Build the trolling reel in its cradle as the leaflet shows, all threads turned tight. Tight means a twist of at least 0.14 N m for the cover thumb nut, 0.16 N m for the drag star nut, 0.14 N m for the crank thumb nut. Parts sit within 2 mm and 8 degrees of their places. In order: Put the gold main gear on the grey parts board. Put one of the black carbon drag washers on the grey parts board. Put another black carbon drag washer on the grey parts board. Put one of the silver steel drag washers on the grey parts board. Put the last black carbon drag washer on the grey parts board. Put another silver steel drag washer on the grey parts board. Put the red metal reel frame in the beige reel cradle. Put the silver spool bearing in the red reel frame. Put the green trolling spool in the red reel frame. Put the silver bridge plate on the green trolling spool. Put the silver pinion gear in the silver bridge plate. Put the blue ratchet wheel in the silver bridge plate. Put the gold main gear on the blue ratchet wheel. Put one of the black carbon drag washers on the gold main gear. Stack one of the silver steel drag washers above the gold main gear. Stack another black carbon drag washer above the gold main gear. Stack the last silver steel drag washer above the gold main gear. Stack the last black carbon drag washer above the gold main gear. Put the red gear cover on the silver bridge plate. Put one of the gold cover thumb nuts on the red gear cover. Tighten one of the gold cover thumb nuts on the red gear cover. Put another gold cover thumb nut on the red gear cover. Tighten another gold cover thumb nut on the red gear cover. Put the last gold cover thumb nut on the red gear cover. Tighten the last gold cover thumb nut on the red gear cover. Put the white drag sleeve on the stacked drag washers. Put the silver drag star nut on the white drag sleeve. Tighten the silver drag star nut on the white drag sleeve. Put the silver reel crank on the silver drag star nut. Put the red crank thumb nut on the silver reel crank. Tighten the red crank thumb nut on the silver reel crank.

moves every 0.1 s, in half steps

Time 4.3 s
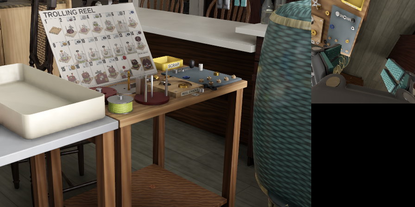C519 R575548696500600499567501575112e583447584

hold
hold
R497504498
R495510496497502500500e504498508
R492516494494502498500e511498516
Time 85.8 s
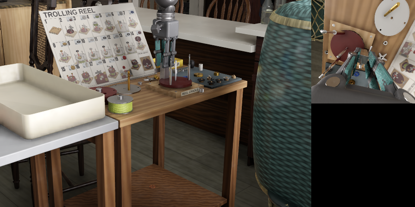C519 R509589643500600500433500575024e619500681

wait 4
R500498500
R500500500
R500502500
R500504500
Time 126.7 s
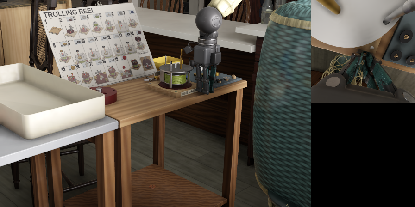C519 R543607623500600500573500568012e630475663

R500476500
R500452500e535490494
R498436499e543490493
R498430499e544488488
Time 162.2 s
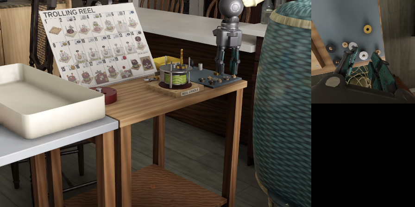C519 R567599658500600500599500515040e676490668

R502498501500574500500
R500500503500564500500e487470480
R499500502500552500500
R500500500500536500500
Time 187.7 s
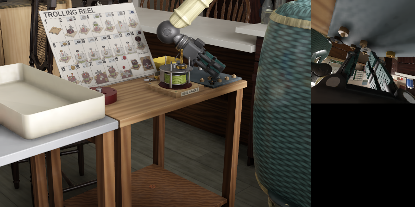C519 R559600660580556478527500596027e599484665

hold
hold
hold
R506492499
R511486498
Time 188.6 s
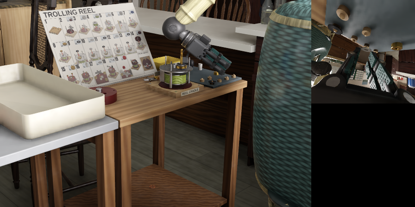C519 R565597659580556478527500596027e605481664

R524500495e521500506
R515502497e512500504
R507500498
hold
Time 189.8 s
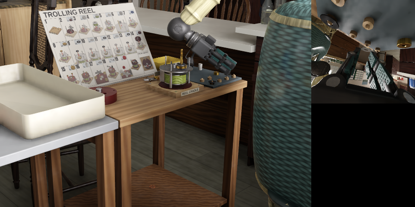C519 R569597658580556478527500596027e609480665

R501506498
R500508500
R500508500
R500508500
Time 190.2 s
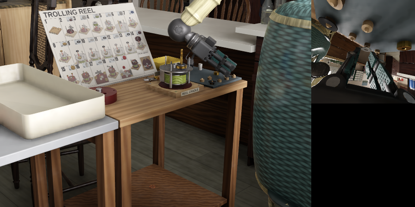C519 R569599658579556478527500596027e608481665

R500510500
R498508499
hold
hold
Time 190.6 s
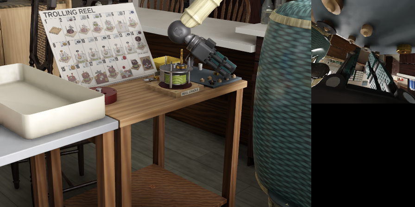C519 R569600658580556478527500596027e607481665

hold
R501500498500500500507
hold
hold
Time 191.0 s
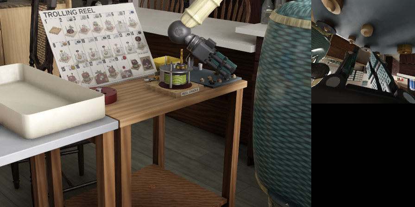C519 R569600658580556478527500596034e607481665

hold
hold
hold
R500488500
R500478500500500503506
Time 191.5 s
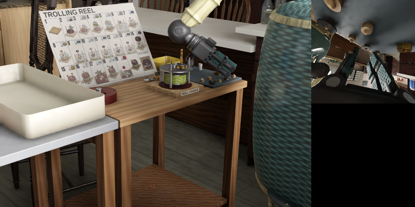C519 R569599658579556478527500596034e608481665

R498478499503504512500
R498486499506510522500e562484502
R500494500511516531500e586484503
R500498500515520539500
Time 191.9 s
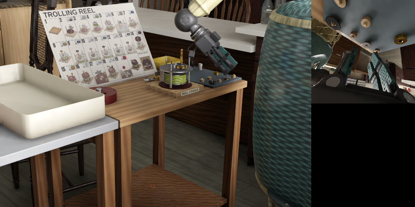C519 R569597658566571475535500594040e620477665

R500500497517520543500
R497502498519520545500e612486492
R497506500522520544500
R499506502523522543500
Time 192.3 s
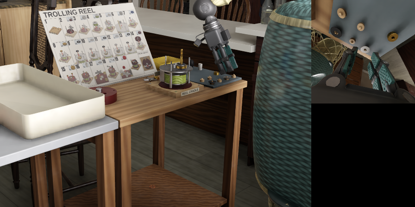C519 R568598658536591480549500587040e642474663

R498506499524522541500e597490478
R498504499525520539500
R499506502525516534500
R499504502521514526500e549486472
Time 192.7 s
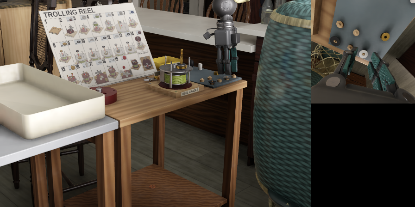C519 R568599658508600494560500580040e660471657

R498502499515510519500
R498500499510506513500
hold
R498500499502502501500
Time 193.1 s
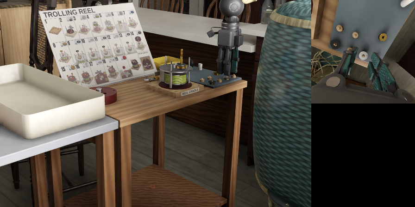C519 R568599658500600500564500577040e664469653

R500500500
hold
hold
hold
hold
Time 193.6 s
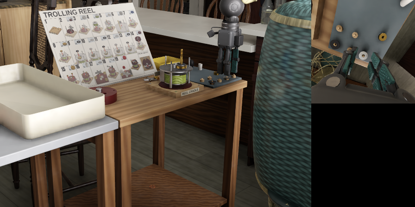C519 R568599658500600500564500577040e665469653

R500516500
R499530502
R499526502
R500514500
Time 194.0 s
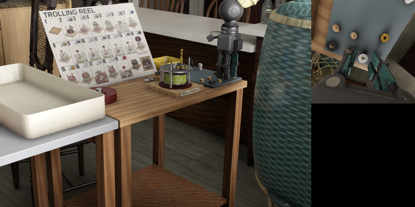C519 R568604659500600500564500577040e661470655

hold
hold
R500500500500500500481
hold
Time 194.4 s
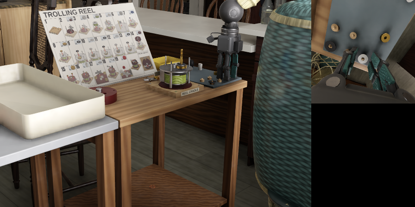C519 R568604658500600500564500577036e661470655

hold
hold
hold
hold
R500486500500500500496
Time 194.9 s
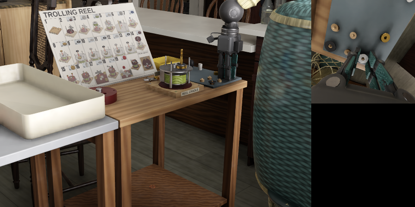C519 R568604658500600500564500577024e661470655

R498470499e519498492
R489454492e517494488
R475444483e506486482
R456432472e487476475
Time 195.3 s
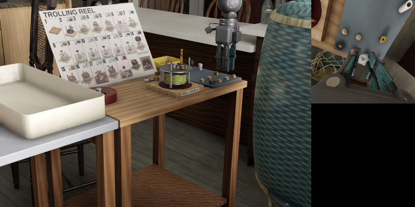C519 R564594656500600500564500577024e664468652

R440424460e471470473
R431424452e458470473
R426430451e452472474
R423438449e444472475
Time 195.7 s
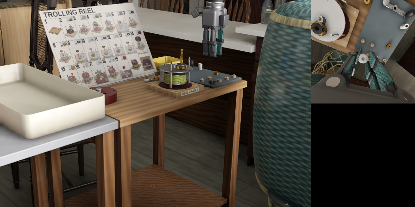C519 R550578646500600501564499577024e656461645

R417442447e435472476
R414450444e428474475
R412460443e424478475
R420478449e426486479
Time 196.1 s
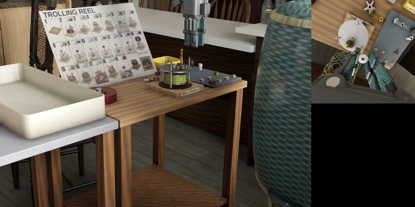C519 R532568635501600500564499577024e640455639

R436492459e435492483
R455502470e452496491
R472506481e468498496
R486504492e484500498
